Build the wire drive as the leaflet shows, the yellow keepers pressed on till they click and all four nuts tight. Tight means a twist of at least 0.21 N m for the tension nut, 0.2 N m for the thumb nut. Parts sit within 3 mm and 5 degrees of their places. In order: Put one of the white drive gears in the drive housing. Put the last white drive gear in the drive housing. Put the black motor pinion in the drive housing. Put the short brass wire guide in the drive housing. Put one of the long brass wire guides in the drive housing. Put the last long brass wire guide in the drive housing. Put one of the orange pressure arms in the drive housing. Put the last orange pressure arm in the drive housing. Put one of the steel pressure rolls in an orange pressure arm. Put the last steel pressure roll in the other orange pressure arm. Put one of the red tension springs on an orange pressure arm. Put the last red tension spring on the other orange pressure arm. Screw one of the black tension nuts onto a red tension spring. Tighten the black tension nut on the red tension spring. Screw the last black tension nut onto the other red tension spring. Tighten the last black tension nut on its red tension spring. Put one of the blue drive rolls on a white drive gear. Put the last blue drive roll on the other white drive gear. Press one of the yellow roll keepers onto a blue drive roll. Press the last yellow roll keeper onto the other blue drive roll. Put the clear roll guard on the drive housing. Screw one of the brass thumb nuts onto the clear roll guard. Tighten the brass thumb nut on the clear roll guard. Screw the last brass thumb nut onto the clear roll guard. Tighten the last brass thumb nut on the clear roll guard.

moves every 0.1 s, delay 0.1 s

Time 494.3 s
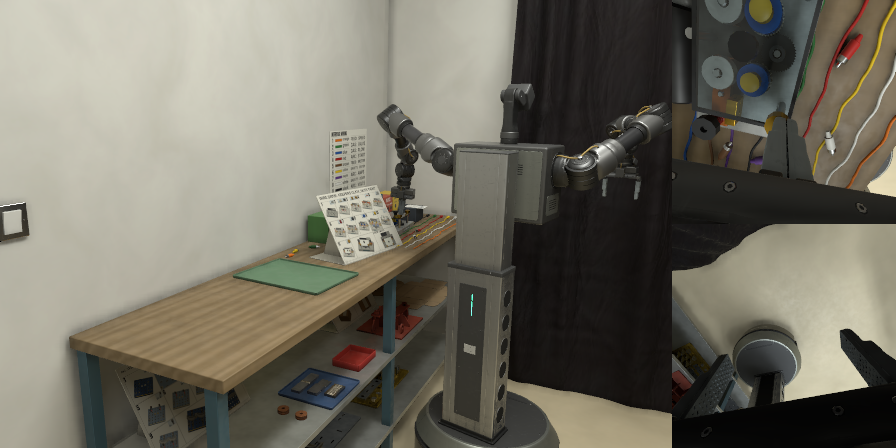C511 R796589820500600500576500435110e790507760 L581624919494600505591507458000e561508881

L493515491
L493515490
hold
R497498502 L492515490
hold
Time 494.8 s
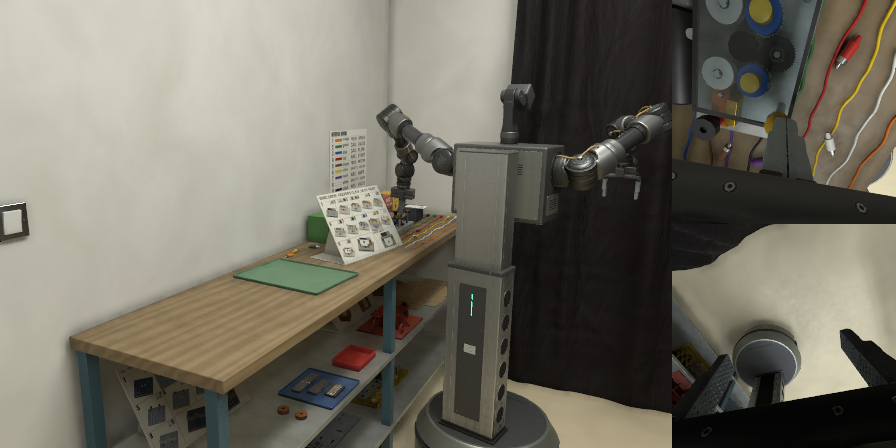C511 R796589820500600500576500435110e790507760 L581624919495600507591507458000e561508880

hold
L494511492
L496507495
R497498500 L499502497
L500498499
L500490500
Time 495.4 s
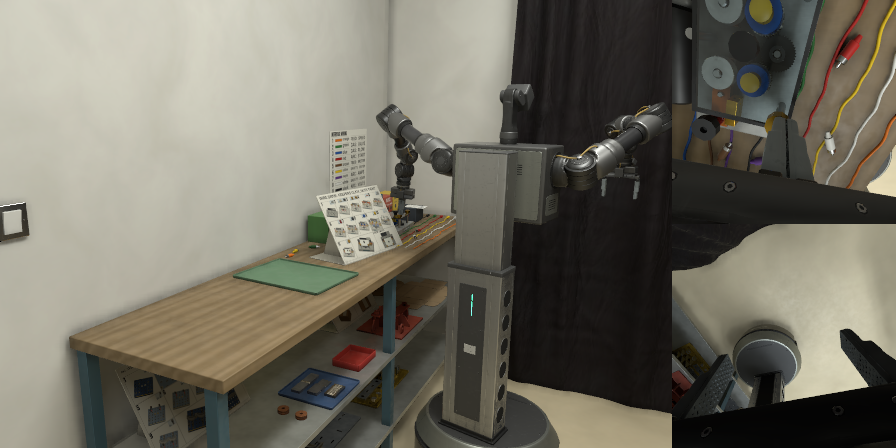C511 R795588821500600500576500435110e790507760 L580624918495600504591507459000e561508880

R500500499 L501482501
R502501498 L502478501
L503478500500500500540
L507475502499500499540e508482493
L511472504498500498540
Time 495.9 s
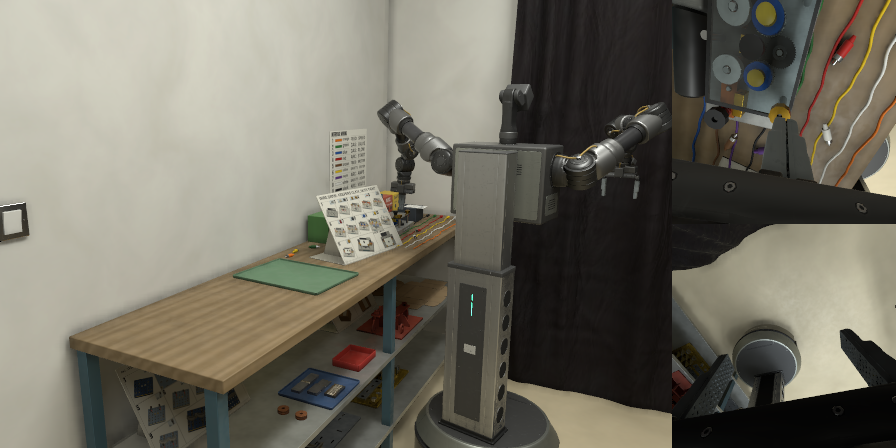C511 R796588820500600500576500435110e790507760 L581616919494600504591507459000e563501877

L514470506498500497540
R500501501 L514469505498500497540
L514469504498500497540
R499500500 L513471504498500497540
L509481503499500498540
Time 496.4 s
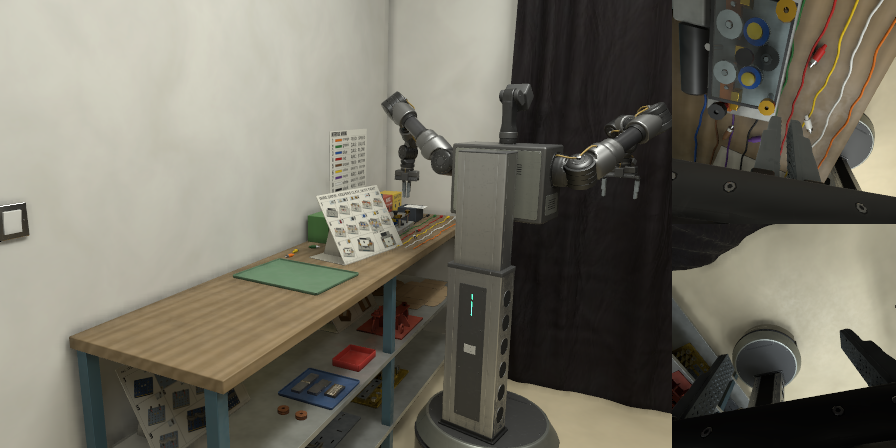C511 R795588821500600500576500435110e790507760 L588600921499600501591501458023e568493873

L504492502500500499540
L500500500500500500536
L499501500
hold
hold
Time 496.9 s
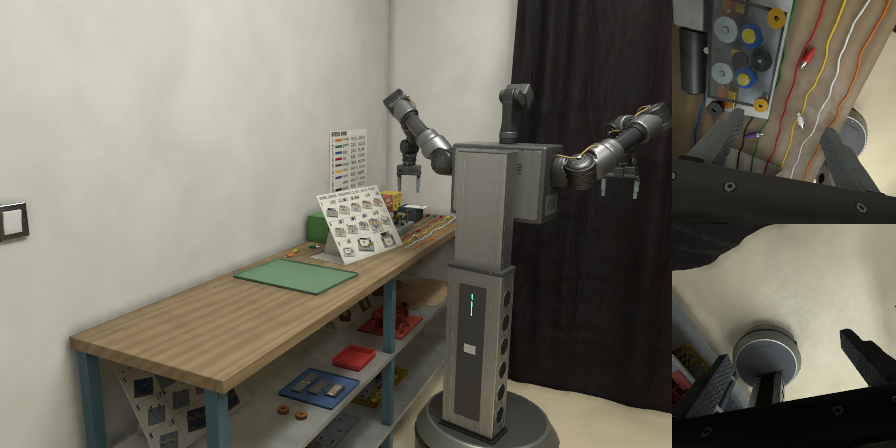C511 R795588821500600500576500435110e790507760 L590597922500600500591500458080e568492872

hold
hold
hold
hold
hold
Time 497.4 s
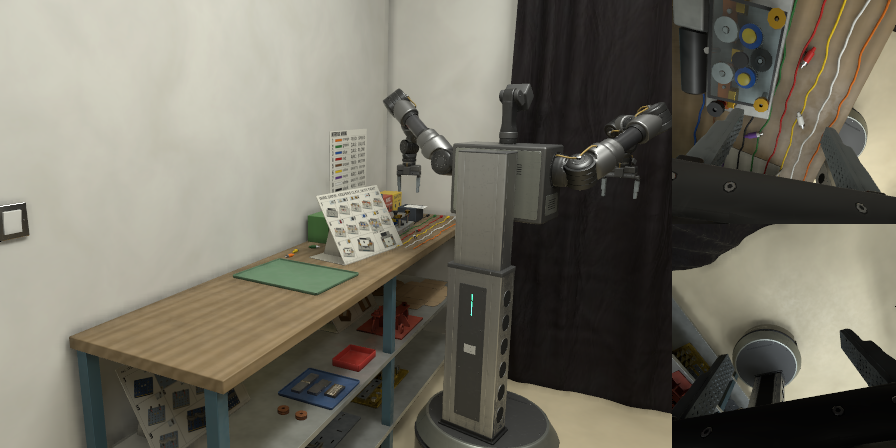C511 R795588821500600500576500435110e790507760 L590597922500600500591500458080e568492872

hold
hold
hold
hold
hold
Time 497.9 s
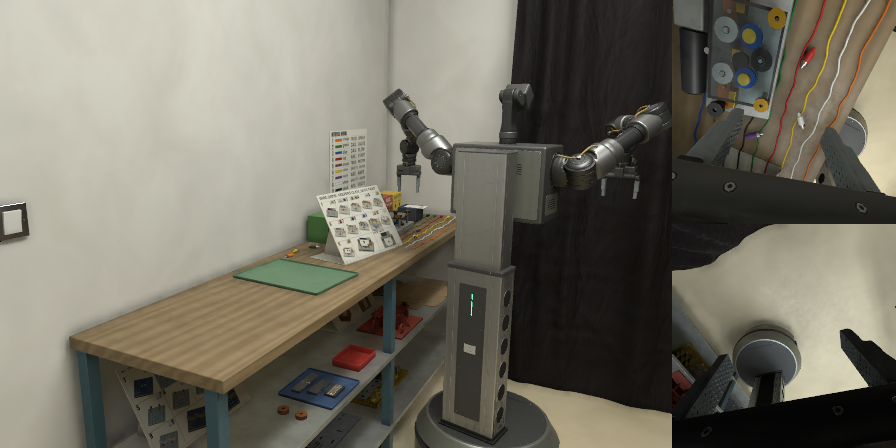C511 R795588821500600500576500435110e790507760 L590597922500600500591500458080e568492872

done
